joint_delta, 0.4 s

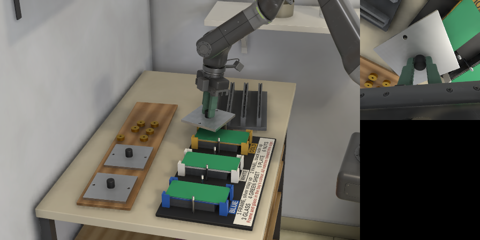R joints -2 44 84 9 48 -58, 592 -21 104, 8 12 -99, -82 58 0, 21. Torso joints 469. Base. Camera 17 1526 948, 35 -81 -47, -92 -39 -2

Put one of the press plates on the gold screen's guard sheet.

R478460575515482357479
